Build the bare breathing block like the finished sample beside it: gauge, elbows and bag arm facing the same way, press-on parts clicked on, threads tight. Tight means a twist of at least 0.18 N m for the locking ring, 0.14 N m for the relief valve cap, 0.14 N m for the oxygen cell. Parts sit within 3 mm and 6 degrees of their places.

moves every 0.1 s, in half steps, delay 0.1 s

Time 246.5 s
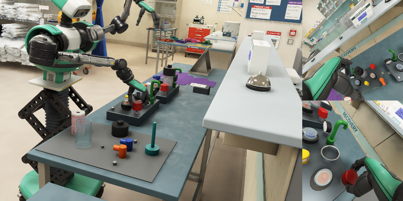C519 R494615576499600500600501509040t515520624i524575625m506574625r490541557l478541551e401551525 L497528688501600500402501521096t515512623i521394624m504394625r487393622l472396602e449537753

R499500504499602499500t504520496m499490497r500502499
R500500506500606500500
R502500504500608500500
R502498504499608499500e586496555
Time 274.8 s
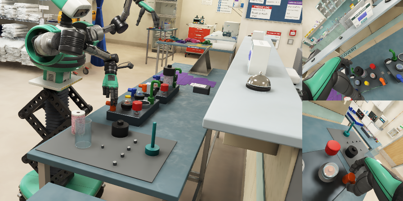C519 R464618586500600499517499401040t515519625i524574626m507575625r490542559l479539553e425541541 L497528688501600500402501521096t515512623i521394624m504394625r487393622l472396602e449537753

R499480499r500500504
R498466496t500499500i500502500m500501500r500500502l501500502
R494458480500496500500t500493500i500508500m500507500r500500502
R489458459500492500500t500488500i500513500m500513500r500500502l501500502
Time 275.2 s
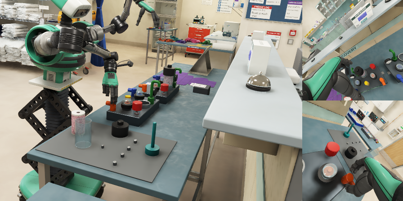C519 R463614585500600499518499402042t515518625i524575626m507575625r490541563l479539557e421539538 L497528688501600500402501521096t515512623i521394624m504394625r487393622l472396602e449537753

R482468431500490500500t500483500i500516500m500517500r500500502l500500502
R477476410501488501500i500512500r500499501
R472484401500488500500r500499501
R472490398500488500500e371532448
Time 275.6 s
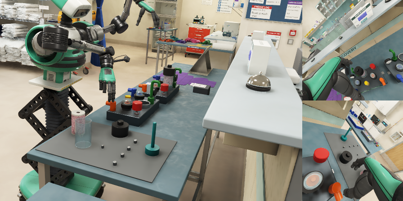C519 R460607570500600500525500403075t515502625i524592626m507592625r490541565l479539559e401541526 L497528688501600500402501521096t515512623i521394624m504394625r487393622l472396602e449537753

R472496398500486500500
R473496399500486500500
R473498399497488500500
R472500398497488500500
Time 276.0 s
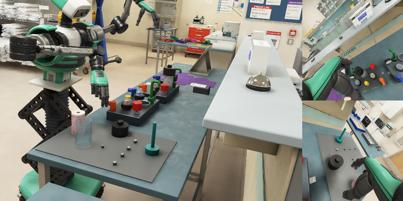C519 R454606548500600500535500406078t515500625i524593626m507593625r490540566l479539559e374554521 L497528688501600500402501521096t515512623i521394624m504394625r487393622l472396602e449537753

R472500398500488500500
R472500398500486500500e402552524
R472500401499486499500e416540529
R475500406497488500500e435534527
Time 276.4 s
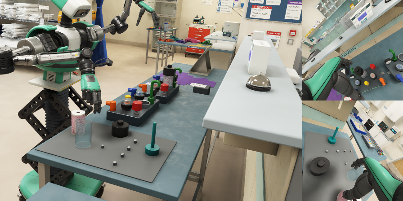C519 R447606527500600500543500410078t515500625i524593626m507593625r490540566l479539559e353565525 L496528688501600500402501521096t515512623i521394624m504394625r487393622l472396602e449537753

R479500420499490499500
R483500436500492500500
R487504458
R495504476499498499500
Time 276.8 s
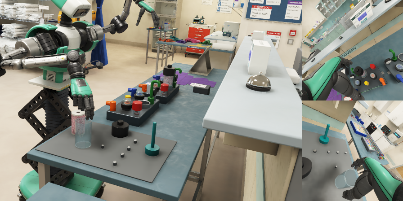C519 R443607511499600500549501413078t515500625i524593626m507593625r490540566l479539559e346569529 L496528688501600500402501521096t515512623i521394624m504394625r487393622l472396602e449537753

R498504490
hold
hold
hold
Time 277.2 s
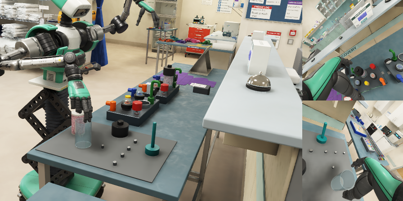C519 R442607509500600500550500413078t515500625i524593626m507593625r490540566l479539559e345570529 L496528688501600500402501521096t515512623i521394624m504394625r487393622l472396602e449537753

hold
hold
hold
R500516500
R500534500t500502500m500497500
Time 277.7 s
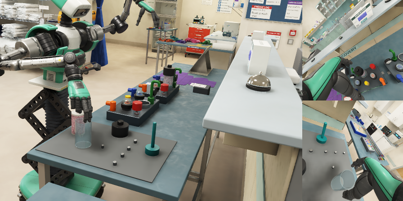C519 R443608509500600500550499413078t515500625i524593626m507593625r490540566l479539559e345569529 L496528688501600500402501521096t515512623i521394624m504394625r487393622l472396602e449537753

R500538500t500504500i500497500m500495500
R500528500t500504500
R500516500t500504500m500495500
Rt500504500i500497500m500495500
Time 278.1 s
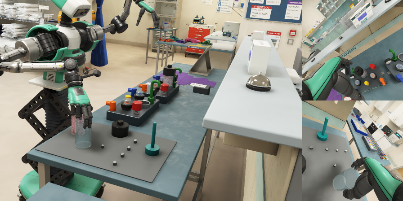C519 R442615509500600500550500413070t515504625i524590626m507588625r490540566l479539559e344569529 L497528688501600500402501521096t515512623i521394624m504394625r487393622l472396602e449537753

Rt500504500m500495500
Rt500504500i500497500m500495500
Rt500504500i500497500m500495500
Rt499499500m499500500
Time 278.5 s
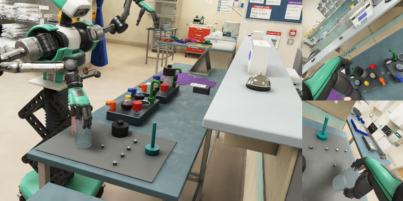C519 R442615509500600500550500413063t516507624i524586626m507584626r490540566l479539559e344569529 L496528688501600500402501521096t515512623i521394624m504394625r487393622l472396602e449537753

Ri500497500m500501500
Ri500497500
hold
Ri500496500
hold
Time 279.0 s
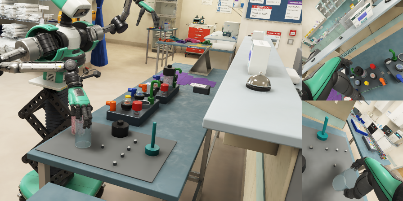C519 R442615509500600500550500413063t515505624i524583626m507585625r490540566l479539559e344569529 L497528688501600500402501521096t515512623i521394624m504394625r487393622l472396602e449537753

Rt500502500i500501500m500499500
Rt501507500i500500499m500497499r500500499l500500499
Rt501512500i500497499m500495499r500500497l501500497
Rt501512500i499495500m500494499
R500496500t500512499i499493500m500493499r500500497
R500480500r500500497l501501497
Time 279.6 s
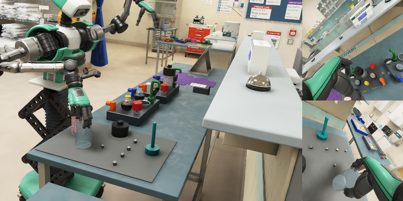C519 R442615509500600500550500413060t515508625i524584625m507584625r490540563l479539557e344569529 L496528688501600500402501521096t515512623i521394624m504394625r487393622l472396602e449537753

R500460503e504502498
R505436510r500500497e514500494
R511418518r500500497l500500498e525494488
R521406533e540484480
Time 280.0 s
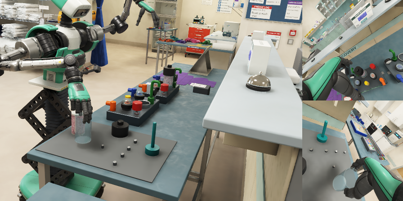C519 R443605510500600500549500413060t515508624i524583626m507583625r490540560l479540554e346569528 L496528688501600500402501521096t515512623i521394624m504394625r487393622l472396602e449537753

R529408548
R538420565r500501498l500501499
R545434577
R550448587
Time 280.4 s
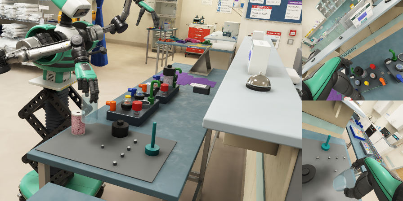C519 R450588521501600500550499413060t515508624i523583626m507583625r491541558l479540552e359560523 L496528688501600500402501521096t515512623i521394624m504394625r487393622l472396602e449537753

R552460591r499501499l500501499
R555472594
R556478595
R556486595r500501499
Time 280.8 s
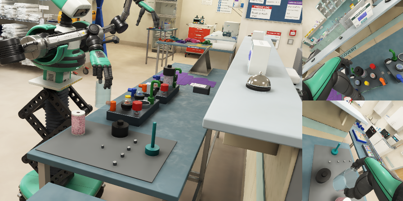C519 R461580540501600499550499413060t515508624i523583626m507583625r490542557l478541551e378547521 L496528688501600500402501521096t515512623i521394624m504394625r487393622l472396602e449537753

R556492595e599438523
R556496595e598440533
R556498595e598448541
R556500598e600460549
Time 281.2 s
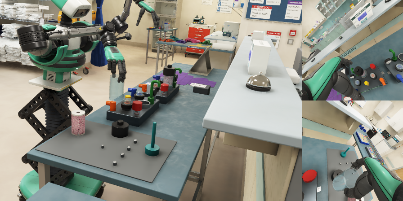C519 R473578560500600499549499413060t515508624i523583626m507583625r490542556l478542551e399535527 L497528688501600500402501521096t515512623i521394624m504394625r487393622l472396602e449537753

R556502598e597466557
R555506597e593474564
R556510595e586480569
R556516595e584488575
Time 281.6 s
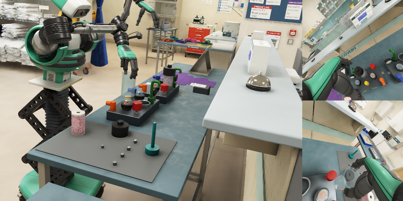C519 R485579581500600500550499413060t515508624i523583626m507583625r490542556l478542551e419529540 L497528688501600500402501521096t515512623i521394624m504394625r487393622l472396602e449537753

R555520594e578496578
R552530589e570502578
R547540582
R535548562
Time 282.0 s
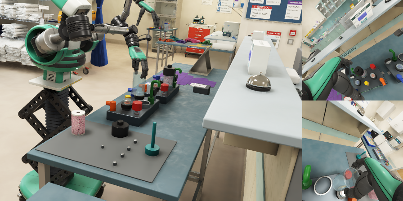C519 R497585600500600500550500413060t515508624i524583626m507583625r490542556l478542551e434529557 L497528688501600500402501521096t515512623i521394624m504394625r487393622l472396602e449537753

R523550540
R511542518
R503530506
R500514500
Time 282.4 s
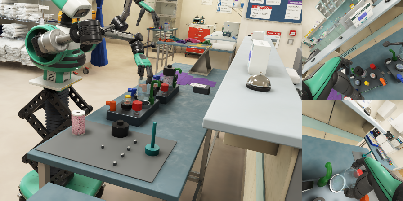C519 R501594608500600500550500413060t515508624i523583626m507583625r490542556l478542551e438534562 L497528688501600500402501521096t515512623i521394624m504394625r487393622l472396602e449537753

hold
hold
hold
hold
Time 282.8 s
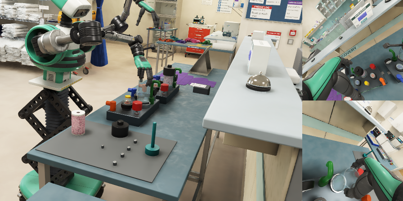C519 R501596608501600500550499413060t515508624i523583626m507583625r490542556l478542551e438534562 L497528688501600500402501521096t515512623i521394624m504394625r487393622l472396602e449537753

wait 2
R500502497
R500506497501500499500
R500510497
R501514499
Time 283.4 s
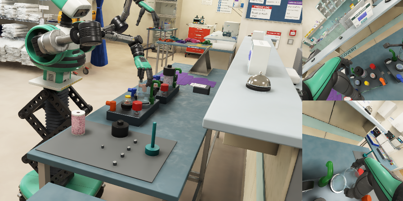C519 R501597608501600500550500413060t515508624i523583626m507583625r490542556l478542551e438535561 L497528688501600500402501521096t515512623i521394624m504394625r487393622l472396602e449537753

R500520500
R500524500
R500524500
R499520499e501502501
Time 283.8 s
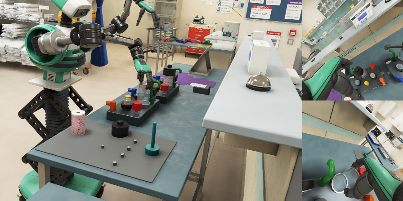C519 R501601607501600500550500413060t515508624i523583626m507583625r490542556l478542551e439537561 L497528688501600500402501521096t515512623i521394624m504394625r487393622l472396602e449537753

R499512499
R499502501
hold
hold
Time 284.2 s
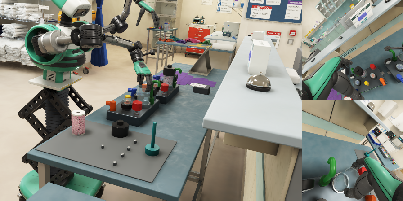C519 R501603607502600500550500413060t515508624i523583625m507583625r490542556l478542551e439537561 L496528688501600500402501521096t515512623i521394624m504394625r487393622l472396602e449537753

hold
Rt500506500i500497500m500497500
Rt500501500i500500501m500500501
R500500500499498499500t500499500i500501500m500501500
Rt500498500i500502500m500502500
R500500500500498500500t500498500i500502499m500502499
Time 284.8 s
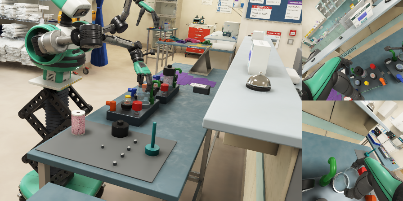C519 R501603607502600500550499414063t515506624i524584626m507584625r490542556l478542551e439537561 L496528688501600500402501521096t515512623i521394624m504394625r487393622l472396602e449537753

Rt500497500i500503500m500503500
R499498499500498500500t500494500i500507500m500507500r500500503l500500502
R499494499500498500500t500496500r500499504l500499503
R500478500i500505500r500497504
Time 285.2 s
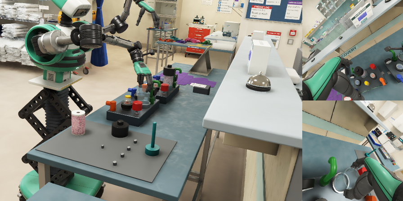C519 R501603607502600500552499414072t514502624i524589626m507589625r490542557l478541552e439537561 L497528688501600500402501521096t515512623i521394624m504394625r487393622l472396602e449537753

R500464497r500499505l501498505
R501460482l500499503
R504466460r500500504l500500503
R507472430l500500502
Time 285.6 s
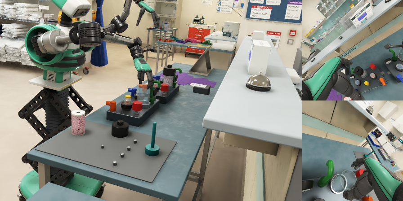C519 R501597605502600500552499414076t514501624i524592626m507592625r490541563l478540557e436534558 L497528688501600500402501521096t515512623i521394624m504394625r487393622l472396602e449537753

R512480405t501504500i500499500m500497500r500500503l501499503e461492448
R513486392t501510500i500493500m500492500r500500502
R514490390t500513500i500489500m500488500
R514494390t500513500i500489500m500488500
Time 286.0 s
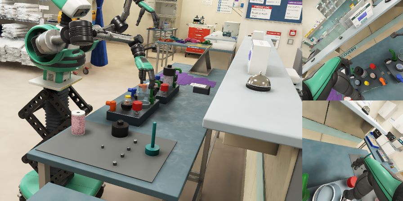C519 R504593585502600500552499414066t515507624i524589626m507587625r490540566l479539560e428534546 L497528688501600500402501521096t515512623i521394624m504394625r487393622l472396602e449537753

R513496389499502501500t500512500i500489500m500488500e459508456
R513496389t500510500i500489500m500488500e460504463
R514496390t500509500i500488500m500490500
R514500390t500507500i500494500m500495500
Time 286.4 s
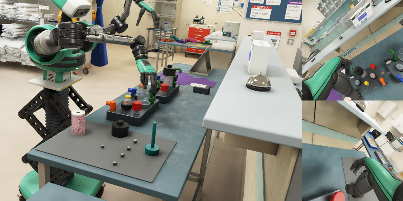C519 R506592562501600500551500414037t515521624i524574626m507572625r490540566l479539560e419536538 L497528688501600500402501521096t515512623i521394624m504394625r487393622l472396602e449537753

R514500388t500502500i500495500m500497500
R513502389t500502500e474512478
R514502390500502500500t500502499i500496499m500497499r500500499l500500499e482506487
R514504390t500501500i500499500m500499500r499500500l500501500
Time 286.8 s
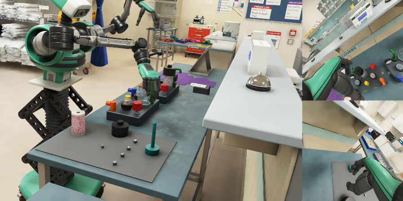C519 R509593539500600500551500414027t515525624i524568626m507567625r490540566l479539560e414539534 L497528688501600500402501521096t515512623i521394624m504394625r487393622l472396602e449537753

R514506390t500501500r499500500
R513512395r500500501
R513516400
R509520416r501500500
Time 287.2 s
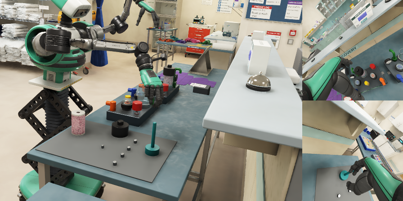C519 R512595514500600500550500414026t515526624i524567626m507567625r490540567l479540560e414542532 L496528688501600500402501521096t515512623i521394624m504394625r487393622l472396602e449537753

R507526436
R506526462e509508502
R504524484
R503514497
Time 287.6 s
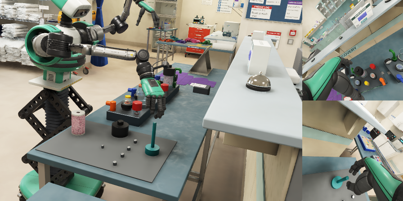C519 R513600504500600500550500414025t515526624i524567626m507567625r491540566l479540560e415545533 L497528688501600500402501521096t515512623i521394624m504394625r487393622l472396602e449537753

hold
hold
R499498501
hold
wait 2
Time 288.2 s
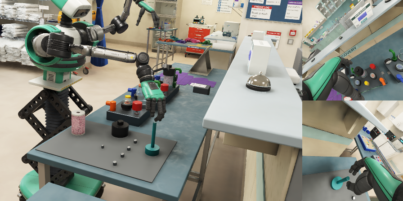C519 R513601504500600500550500414025t515526624i524567626m507567625r491540566l479540560e415545533 L497528688501600500402501521096t515512623i521394624m504394625r487393622l472396602e449537753

R500518500
R499534499t500502500i500496500m500497500
R499538499t500508500i500493500m500495500
R499528499t500510500m500495500
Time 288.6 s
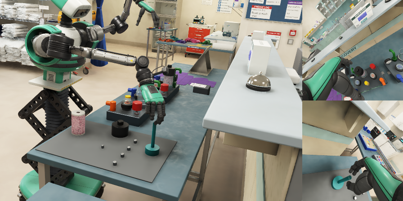C519 R513606504500600500550500414021t515529624i524564626m507564625r491540566l479540560e415547532 L497528688501600500402501521096t515512623i521394624m504394625r487393622l472396602e449537753

R499516501t500504500i500493499m500495500
Rt500504500m500495500
Rt500501499m500498499
Rt500506498i499496499m499498498r500500497l500500498
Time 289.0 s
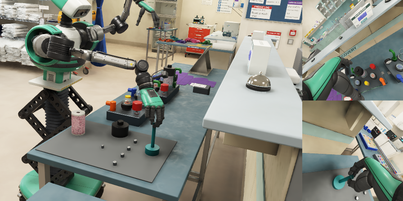C519 R513608504500600500550500414009t515534624i524558625m507559625r491540566l479540560e415548532 L497528688501600500402501521096t515512623i521394624m504394625r487393622l472396602e449537753

Ri499497499m499499499
Rt500504499l500500497
Rm500499500r500500497
Rl500500498
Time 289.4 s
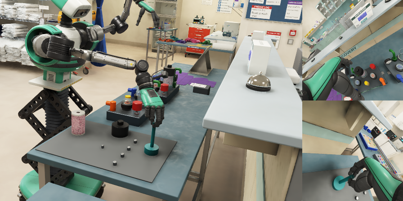C519 R513608504500600500550500414008t515536624i524557625m506559625r491540563l479540557e415548532 L497528688501600500402501521096t515512623i521394624m504394625r487393622l472396602e449537753

R500496500r499500497l500501498
R500476500r499501498l500501498
R500450503l500501498
R499420507r500501499e496468502
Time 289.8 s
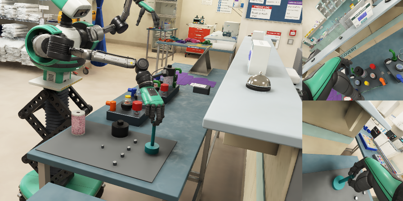C519 R513604504500600500550500414008t515536624i524557625m506559625r490541560l478541555e415546532 L497528688501600500402501521096t515512623i521394624m504394625r487393622l472396602e449537753

R496400516t501504499r500501499e496462504
R495390528l501500499e496456507
R495396541r500501499
R494400557t501505499i499497499m500498499r500501499
